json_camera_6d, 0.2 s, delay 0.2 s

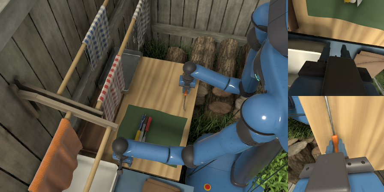R 258 -32 1665, 5 53 85, -98 -14 14, 17. L -94 338 1384, 5 53 85, 96 21 -19, 37. Base. Camera 1423, -5 -53 -85
{"right": {"position": [0.258, -0.032, 1.665], "rotation": [-0.196, 0.835, -0.514, -0.980, -0.142, 0.142], "gripper": 0.017}, "left": {"position": [-0.094, 0.338, 1.384], "rotation": [0.280, -0.821, 0.497, 0.959, 0.213, -0.188], "gripper": 0.037}, "base": [0.000, 0.000, 0.000]}

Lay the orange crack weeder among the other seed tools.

{"right": {"position": [0.257, -0.036, 1.659], "rotation": [-0.195, 0.835, -0.514, -0.980, -0.143, 0.140], "gripper": 0.000}, "left": {"position": [-0.094, 0.339, 1.384], "rotation": [0.280, -0.821, 0.497, 0.959, 0.213, -0.188], "gripper": 0.037}, "base": [0.000, 0.000, 0.000]}
